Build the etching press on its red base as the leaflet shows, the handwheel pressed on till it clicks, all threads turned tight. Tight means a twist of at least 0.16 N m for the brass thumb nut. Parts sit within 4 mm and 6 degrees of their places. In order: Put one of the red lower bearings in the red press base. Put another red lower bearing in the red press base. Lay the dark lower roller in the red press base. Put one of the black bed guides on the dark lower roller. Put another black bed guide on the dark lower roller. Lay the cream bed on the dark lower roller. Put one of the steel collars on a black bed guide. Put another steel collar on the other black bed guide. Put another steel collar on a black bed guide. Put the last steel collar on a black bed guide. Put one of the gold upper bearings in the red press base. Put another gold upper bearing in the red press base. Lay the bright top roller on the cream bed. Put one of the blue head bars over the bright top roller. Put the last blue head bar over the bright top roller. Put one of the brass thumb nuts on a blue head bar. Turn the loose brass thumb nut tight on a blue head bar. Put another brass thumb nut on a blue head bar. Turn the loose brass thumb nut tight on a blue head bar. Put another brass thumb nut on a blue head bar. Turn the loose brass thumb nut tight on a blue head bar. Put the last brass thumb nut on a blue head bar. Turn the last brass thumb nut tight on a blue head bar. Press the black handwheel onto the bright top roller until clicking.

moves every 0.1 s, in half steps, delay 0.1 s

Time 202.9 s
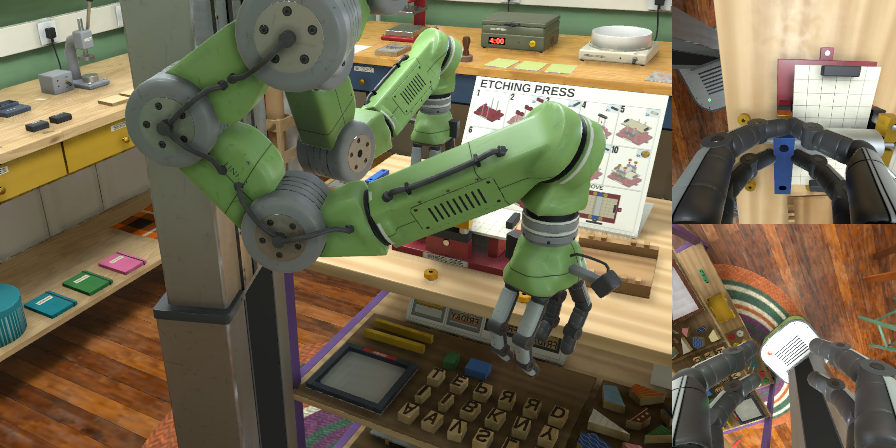C526 R553631428500600500420500439048t518468646i518532647m482532646r482468647e481594442 L541641578500600500552500585000t519508640i518498638m482485645r482515645e495600520

L498504500498500498500t500507502i500492504m500511496r500489496
L498508502496502494500t500512505i500484507m500503500r500497500
L498512504493502490500t500510504i500486506
L498512502t500491497i500511495m500522490r500477490
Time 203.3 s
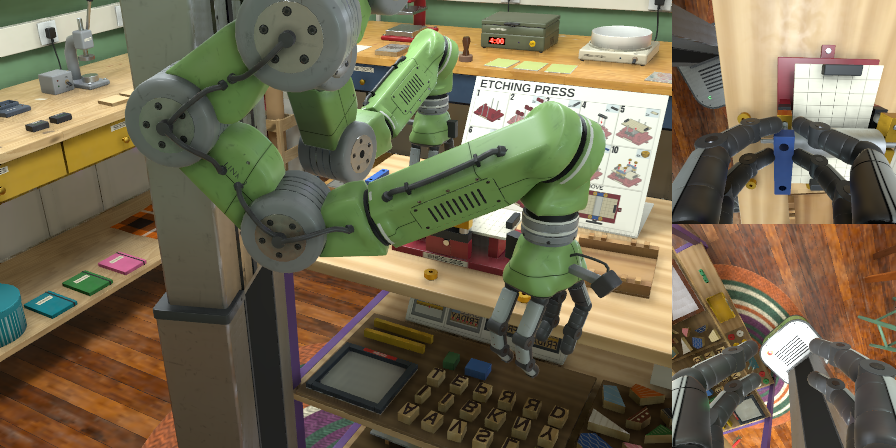C526 R553631428500600500420500439048t518468646i518532647m482532646r482468647e481594442 L540641578502600499553500585008t519515643i518491642m482484646r482516646e496601520

L498512500t500474487i500533479m500539476r500461476
L500512500t500470483i500538472m500545468r500456468
L500514500t500481488i500526481m500544469
L500514500t500487492i500517489m500537477r500463477
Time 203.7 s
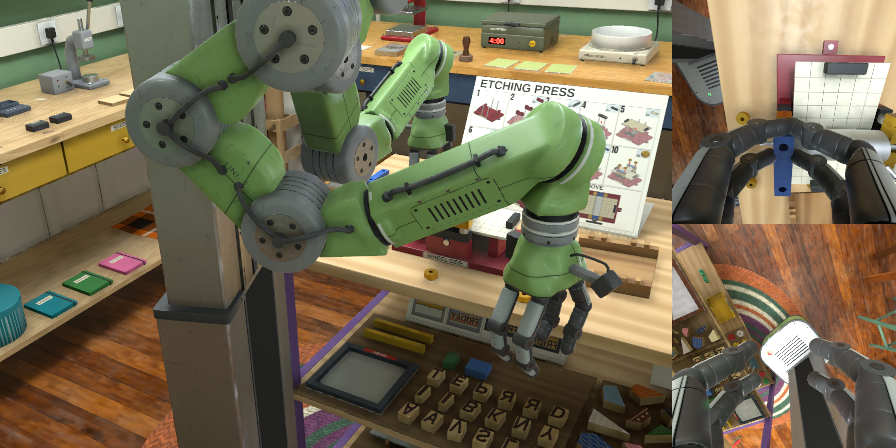C526 R553631428500600500420500439048t518468646i518532647m482532646r482468647e481594442 L540644578504600497553501585000t519507641i518498638m482485646r482514645e496602519

L498512500t500494496i500509495m500529484r500471485
L498512500t500501500i500501500m500521491r500480491
L500512500t500507502i500492504m500511496r500489496
L500512500t500512504i500484507m500503499r500498499
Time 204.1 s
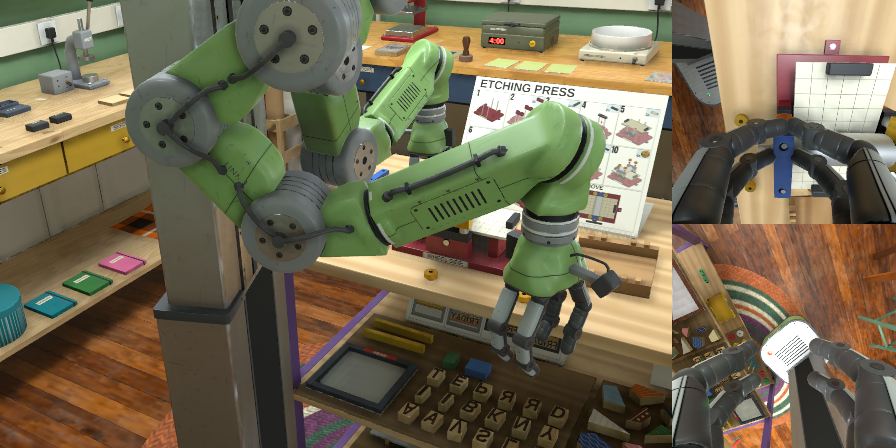C526 R553631428500600500420500439048t518468646i518532647m482532646r482468647e481594442 L540646578504600497553501585000t519510641i518497639m482485646r482515646e496603519

L498512500i500486506r500497499
L498514500t500491497i500511495m500523490r500478490
L500514500t500474487i500533479m500539476r500461476
L500512502t500471483i500538472m500544468r500456468
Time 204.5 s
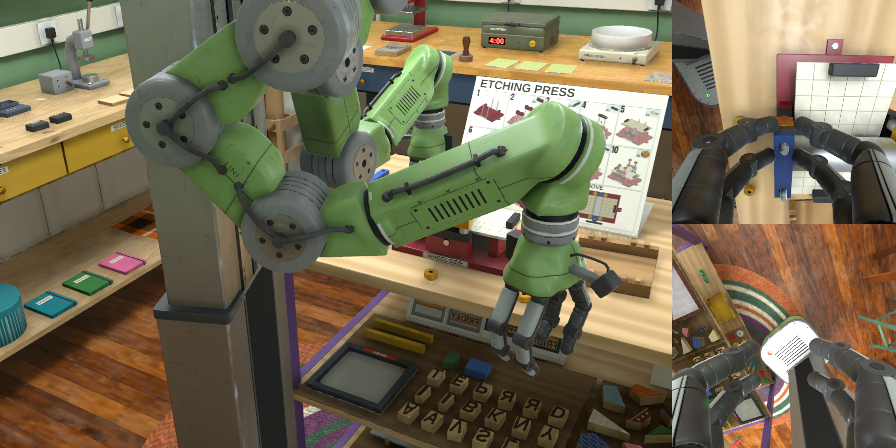C526 R553631428500600500420500439048t518468646i518532647m482532646r482468647e481594442 L540649578504600497553501585003t519512642i518493642m482485646r482515646e496604518

L500512500t500481488i500526481r500456469
L498512500t500488493i500517489m500537477r500464478
L498514500t500494497i500509496m500529485r500472486
L500514500t500501500i500501501m500521491r500480492
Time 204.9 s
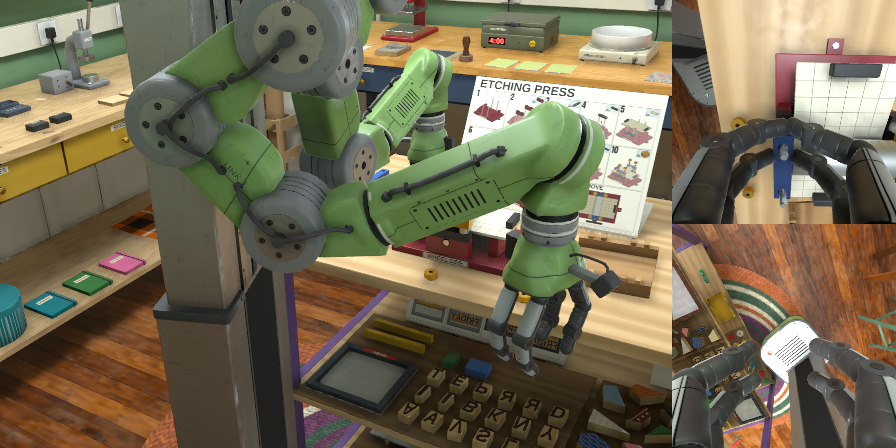C526 R553631428500600500420500439048t518468646i518532647m482532646r482468647e481594442 L540650578505600497553500585000t519508640i518498638m482485646r482514645e496605518

L500502500t500507503i500492504m500512496r500490497
Lt500512504i500484506m500504499r500499500
Lr500498500
L500504500500500500500t500504502i500492503
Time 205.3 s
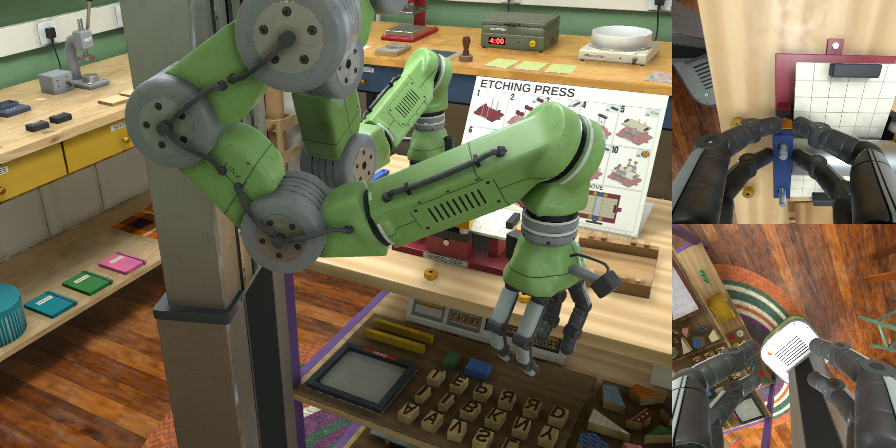C526 R553631428500600500420500439048t518468646i518532647m482532646r482468647e481594442 L540650579505600497553500585014t519517644i518487644m482483647r482515645e496605518

Lt500499501i500499501
Li500502500
Lt500488496i500516494m500519492r500484493
L500504500t500476489i500533482m500535480r500467482
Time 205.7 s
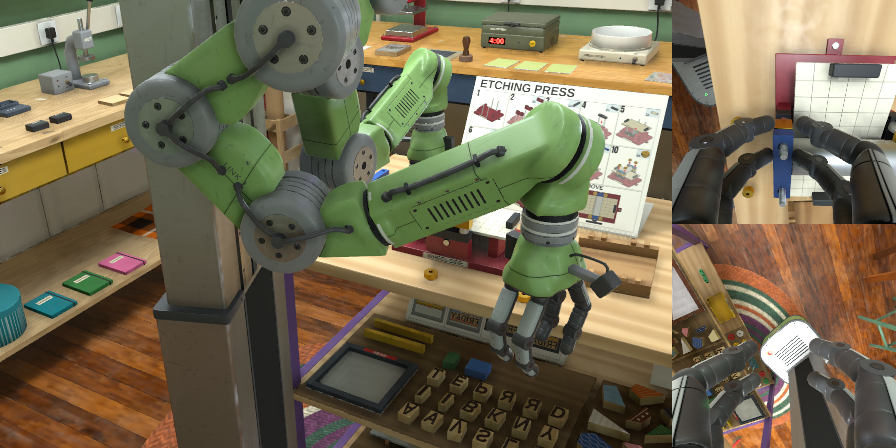C526 R553631428500600500420500439048t518468646i518532647m482532646r482468647e481594442 L540650578505600497553500585019t519518645i518483645m482483647r482515646e496605518

L500496500t500470483i500540472m500545468r500456470
L500490500t500479487i500528479r500457470
L500492500t500486491i500519487m500537477r500464478
Lt500492495i500511493m500530484r500472485
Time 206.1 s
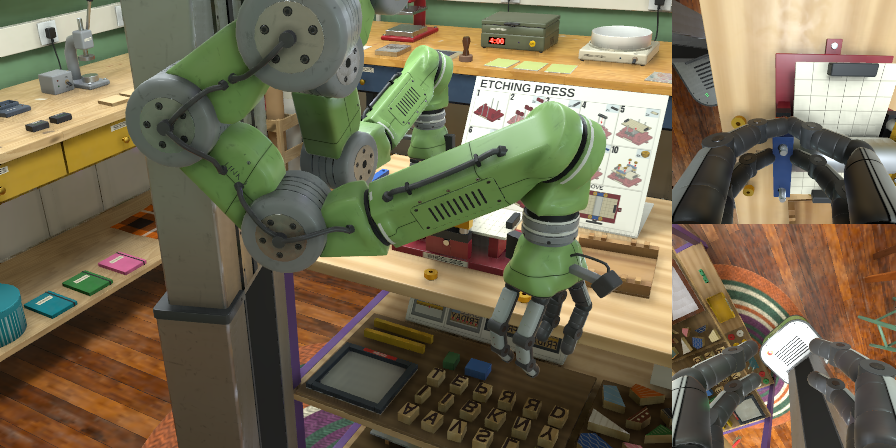C526 R553631428500600500420500439048t518468646i518532647m482532646r482468647e481594442 L541648578505600497553500585000t519507641i518498639m482485645r482514645e496604518

Lt500499499i500503499m500521491r500481492
Lt500506502i500493503m500512496r500490497
Lt500511504i500486506m500503499r500498500
Lt500508502i500489504m500506498r500496498
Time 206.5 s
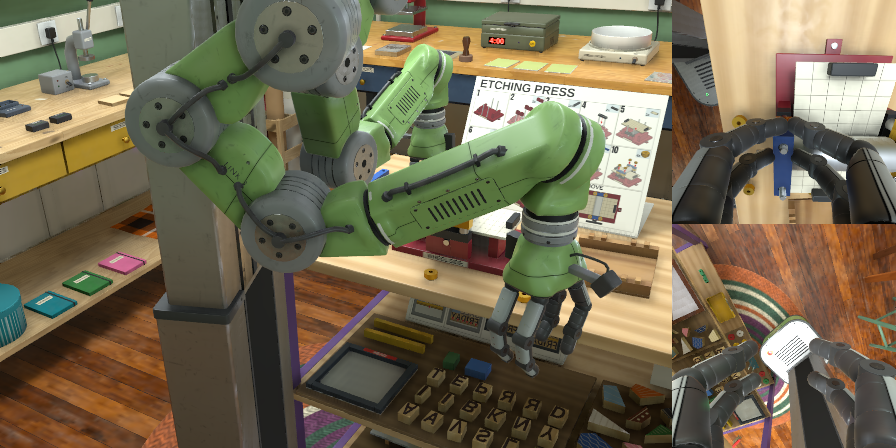C526 R553631428500600500420500439048t518468646i518532647m482532646r482468647e481594442 L540648578505600497553500585000t519510642i518496640m482484646r482515646e496604518

Lt500490495i500512493m500525488r500476488
Lt500474486i500533478m500540475r500460475
Lt500473484i500536474m500544469r500456469
Lt499483490i500524484m500541472r500459473
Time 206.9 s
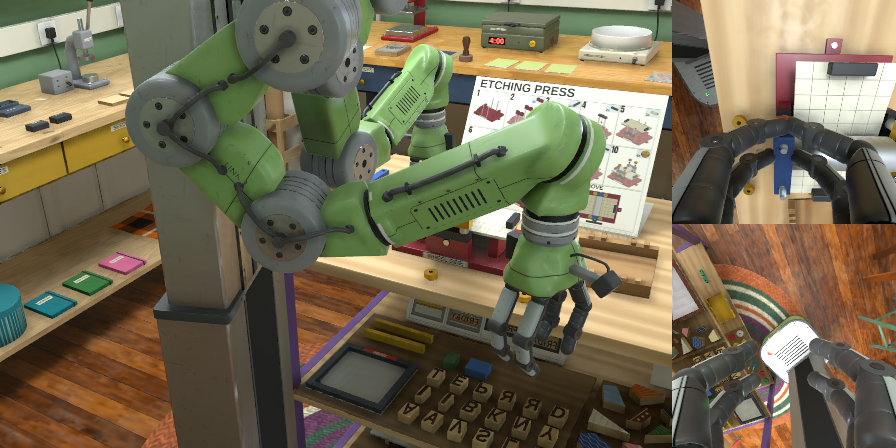C526 R553631428500600500420500439048t518468646i518532647m482532646r482468647e481594442 L541648578505600497553500585000t519507640i518498639m482485646r482514645e496604518

Lt499489494i500515491m500534480r500467480
Lt500496498i500507497m500526487r500475488
L498502500t500502501i500498502m500517493r500484493
Lt500509503i500489505m500507498r500493498
L498502500500500498500t500511504i500485506m500503499r500497499
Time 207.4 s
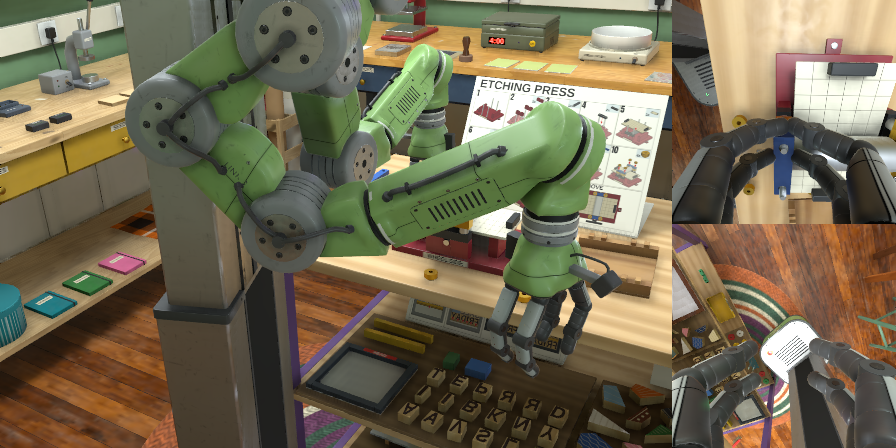C526 R553631428500600500420500439048t518468646i518532647m482532646r482468647e481594442 L540648578505600497553500585000t518510642i518496640m482485646r482515646e496604518

L498504500498498494500t500499500i500499500m500515494r500485494
L498506500t500482491i500523486m500533482r500468482
L498508500498500498500t500470482i500539472m500545468r500456468
L500510500t500479487i500529479m500544469r500456469
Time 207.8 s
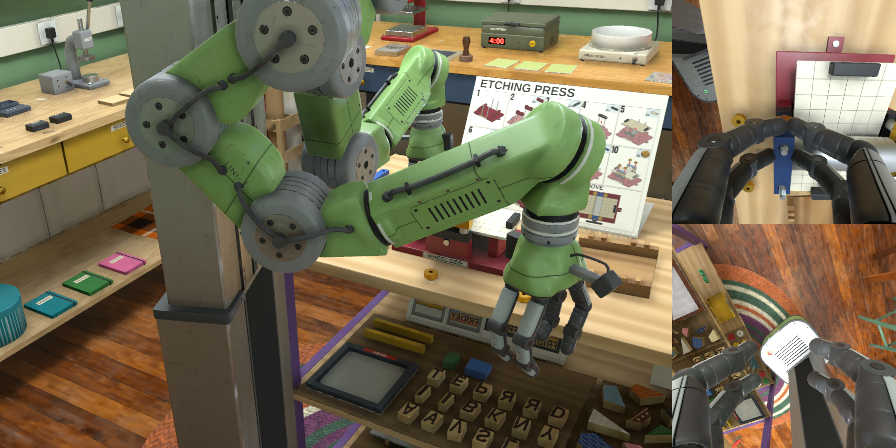C526 R553631428500600500420500439048t518468646i518532647m482532646r482468647e481594442 L540648578507600496552500585000t518508640i518497639m482485646r482515645e496604517

L500512500t500485491i500521486m500540474r500461475
L500510500t500491495i500513493m500532482r500468483
L500510500t500497498i500505498m500524488r500477489
L500510500t500504502i500496503m500515494r500486495
